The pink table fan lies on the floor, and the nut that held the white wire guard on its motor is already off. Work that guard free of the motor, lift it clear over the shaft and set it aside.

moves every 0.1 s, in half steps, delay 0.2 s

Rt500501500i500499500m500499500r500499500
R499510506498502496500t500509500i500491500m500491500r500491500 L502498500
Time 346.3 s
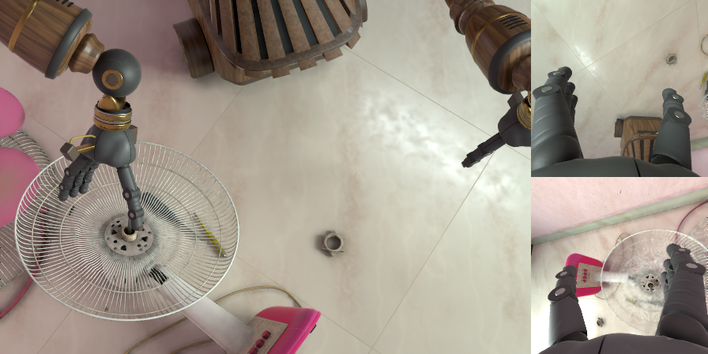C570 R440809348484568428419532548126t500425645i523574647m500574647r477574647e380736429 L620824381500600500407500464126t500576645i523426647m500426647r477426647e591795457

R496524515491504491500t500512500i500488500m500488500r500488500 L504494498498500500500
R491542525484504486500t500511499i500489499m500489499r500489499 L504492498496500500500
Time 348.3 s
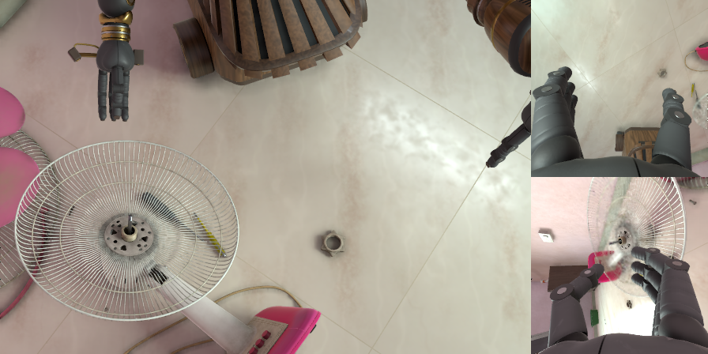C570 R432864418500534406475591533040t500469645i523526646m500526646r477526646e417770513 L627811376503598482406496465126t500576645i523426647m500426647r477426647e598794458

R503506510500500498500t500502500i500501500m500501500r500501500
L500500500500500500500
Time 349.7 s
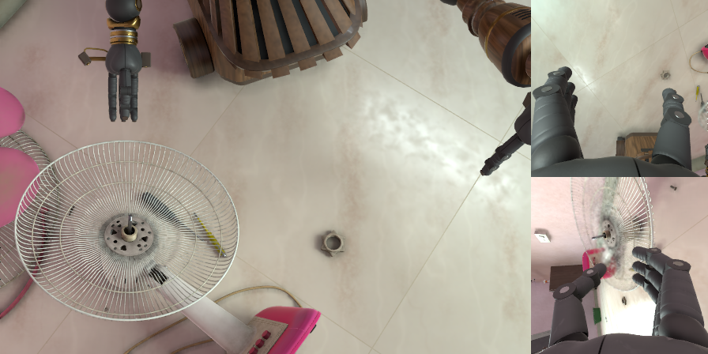C570 R433880421501534406478592533038t500471645i523527646m500527646r477527646e420784514 L627825376503598482406496466126t500576645i523426647m500426647r477426647e598806459

R500530500e494532503 L500528500e502538496
R500514500e492518505 L500514500e502526496
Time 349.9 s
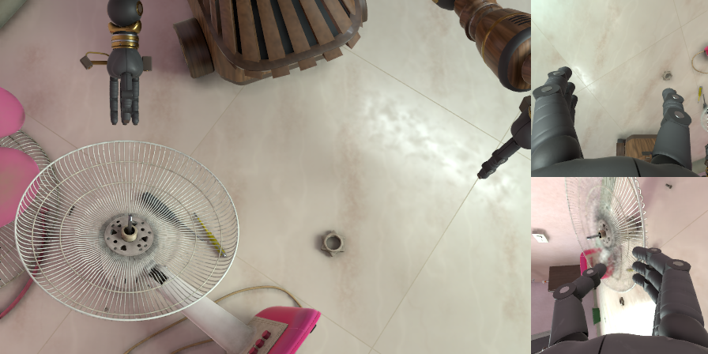C570 R433884421501534406478592533038t500471645i523527646m500527646r477527646e420788514 L627829376503598482406496466126t500576645i523426647m500426647r477426647e598810459

hold
R500500500
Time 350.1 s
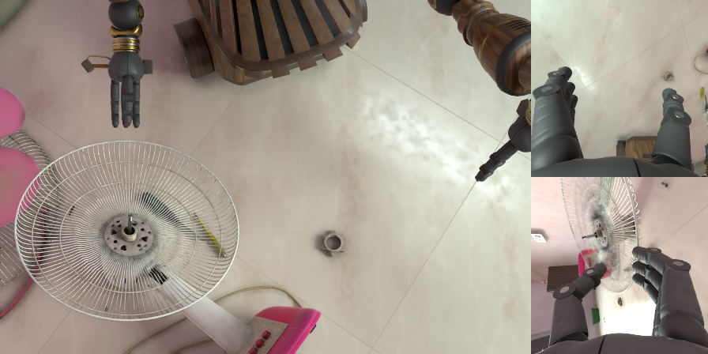C570 R433886421501534406478592533038t500471645i523527646m500527646r477527646e419791515 L627831376503598482406496466126t500576645i523426647m500426647r477426647e599814458

hold
hold
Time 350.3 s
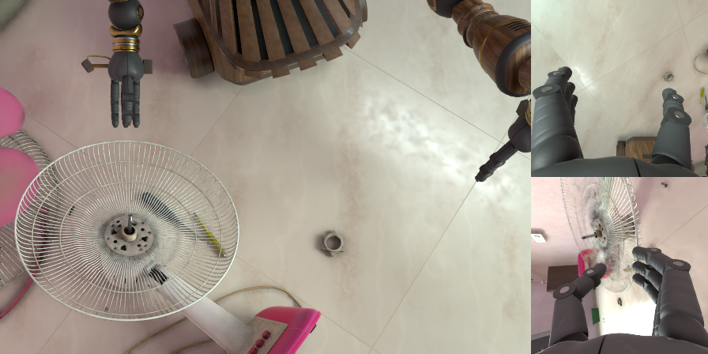C570 R433886421501534406478592533038t500471645i523527646m500527646r477527646e419791515 L627831376503598481406496466126t500576645i523426647m500426647r477426647e599814458

R497514492t500502500i500498500m500498500r500498500
R494532485t500505500i500495500m500495500r500495500
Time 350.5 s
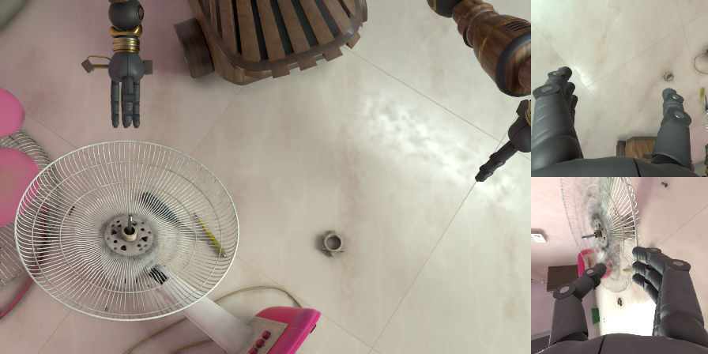C570 R433886421501534406478592533038t500471645i523527646m500527646r477527646e419791515 L627831376503598481406496466126t500576645i523426647m500426647r477426647e599814458

R491544477
R493548469502500498500t500502500i500499500m500499500r500499500
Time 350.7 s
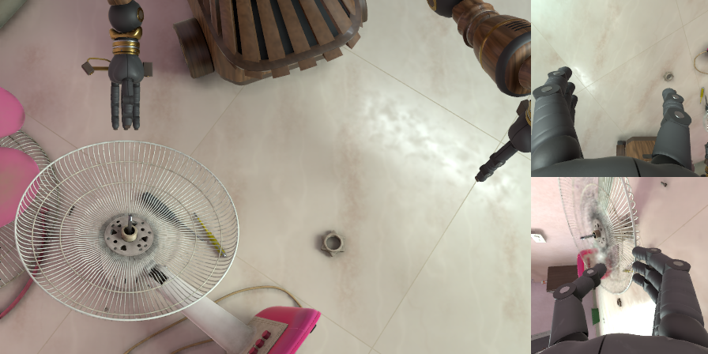C570 R433889419501534406478592533035t500473645i523525646m500525646r477525646e420794512 L627831376503598482406496466126t500576645i523426647m500426647r477426647e599814458

R494542466t500506498i500497499m500497499r500497499
R495534468t500503500i500497500m500497500r500497500
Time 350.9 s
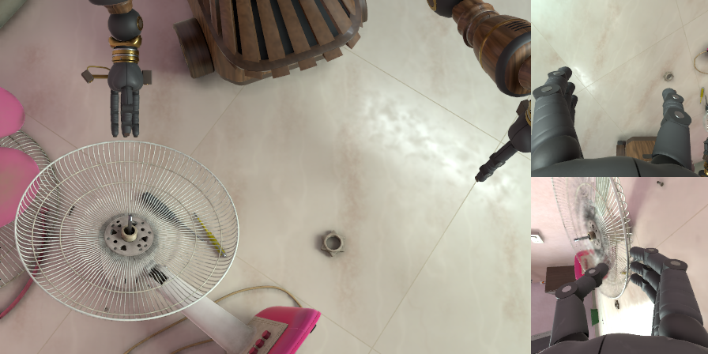C570 R432894416502534406479592533030t500475645i523523646m500523646r477523646e421798508 L627831376503598482406496466126t500576645i523426647m500426647r477426647e599814458

R497526474t500504500i500496500m500496500r500496500
R498518480t500503501i500496501m500496501r500496501
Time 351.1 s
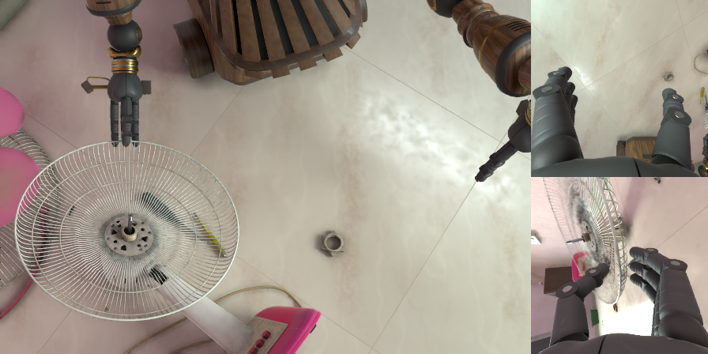C570 R431898412502534406479592533027t500478644i523522646m500522646r477522646e422802505 L627831376503598482406496466126t500576645i523426647m500426647r477426647e599814458

R499510488t500503501i500496501m500496501r500496501
R499504494t500504500i500495500m500495500r500495500
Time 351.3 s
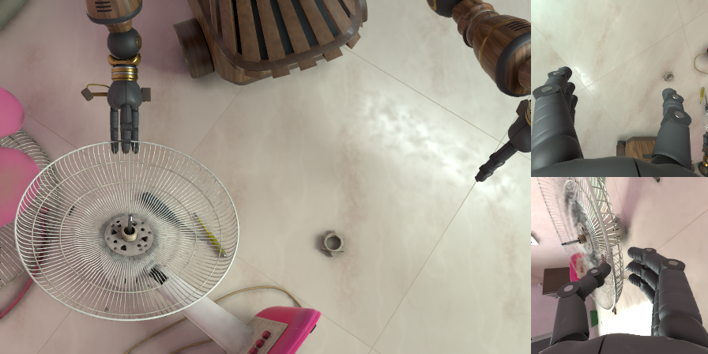C570 R431901410502534406479592533023t500479644i523520646m500520646r477520646e423804502 L627831376503598482406496466126t500576645i523426647m500426647r477426647e599814458

R500502498t500504500i500494500m500494500r500494500
Rt500505500i500494500m500494500r500494500
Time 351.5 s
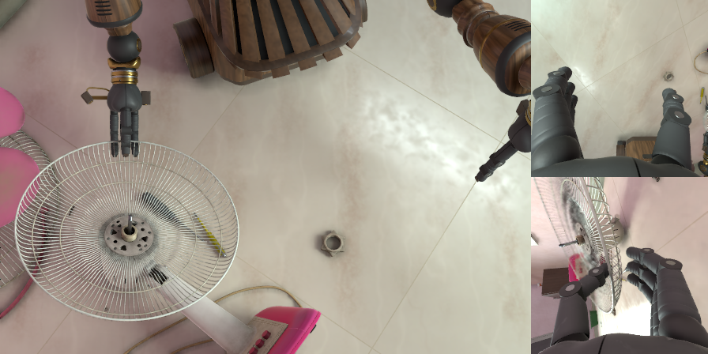C570 R431901409502535406479592534019t500481645i523517647m500517647r477517647e423804502 L627831376503598482406496466126t500576645i523426647m500426647r477426647e599814458

Rt500504500i500495500m500495500r500495500
Rt500504500i500494500m500494500r500494500
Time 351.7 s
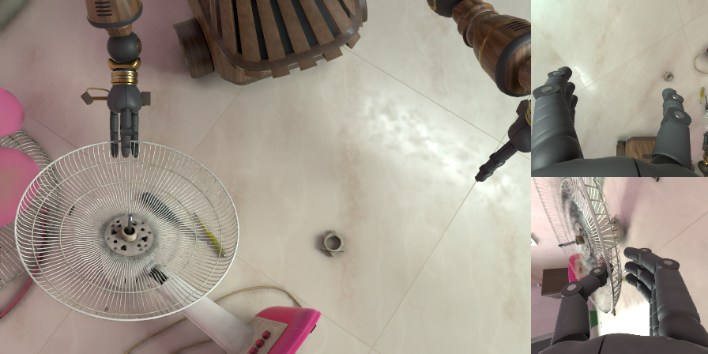C570 R431901409502535406479592534013t500483645i523514647m500514647r477514647e423805502 L627831376503598482406496466126t500576645i523426647m500426647r477426647e599814458

Rt500505500i500494500m500494500r500494500
R500498502i500494500m500494500r500494500
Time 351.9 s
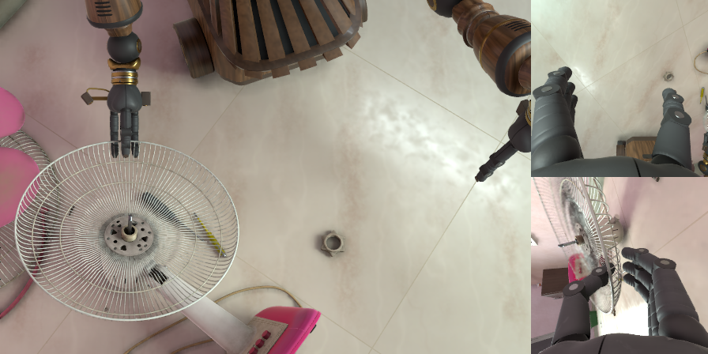C570 R431901409502535406479592534008t500485645i523511647m500511647r477511647e423805502 L627831376503598482406496466126t500576645i523426647m500426647r477426647e599814458

R502494502t500505500i500499499m500499499r500499499
R502494500496498500500t500504498i500496498m500496498r500496498
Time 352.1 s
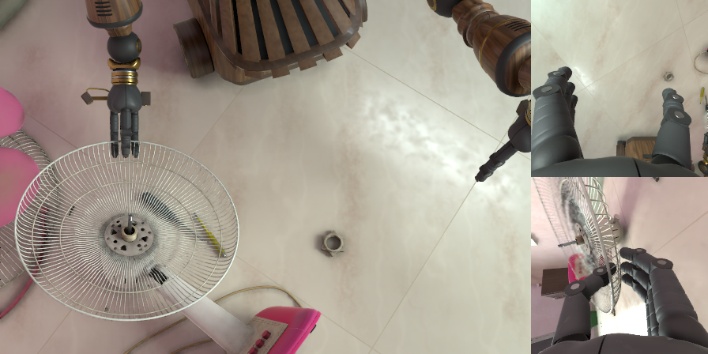C570 R431901409502535406479592534004t500487645i523509648m500509648r477509648e423804502 L627831376503598482406496466126t500576645i523426647m500426647r477426647e599814458

R500498500494498501500t500515492i500490495m500490495r500490495
R500498502492498499500t500524486i500484493m500484493r500484493
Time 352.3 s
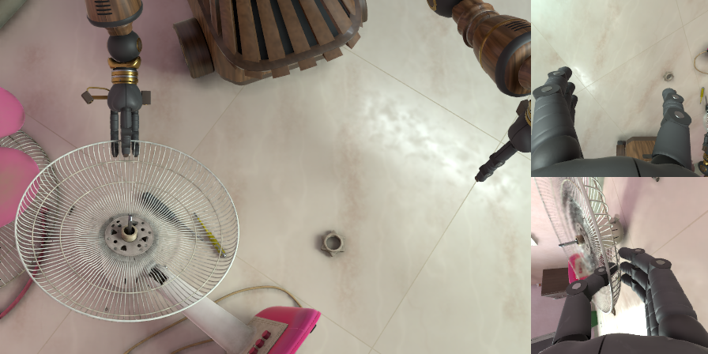C570 R431901410502534406479592533003t500488645i523509647m500509647r477509647e423804502 L627831376503598482406496466126t500576645i523426647m500426647r477426647e599814458

R502494502492498499500t500527483i500482492m500482492r500482492
R500494504492498499500r500483492
